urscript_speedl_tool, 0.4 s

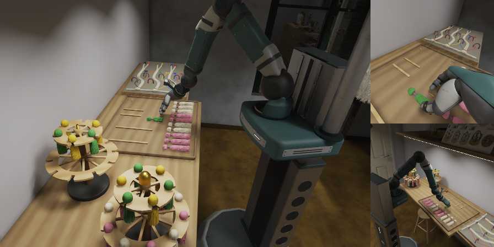R -86 596 1104, -47 84 -29, -15 25 96, 20, tips 16 22 124, 16 72 126, 7 44 74. Base. Camera 658, 3 51 86, 100 -6 0

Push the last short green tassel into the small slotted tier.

speedl(in_tool([-0.008, 0.002, 0.078, 0.03, -0.02, -0.05]), a=5)
rq_move(199)
set_thumb([0.000, 0.000, 0.000])
set_index([0.000, 0.000, 0.000])
set_middle([0.000, 0.000, 0.000])
set_base([0.000, 0.000, 0.000])
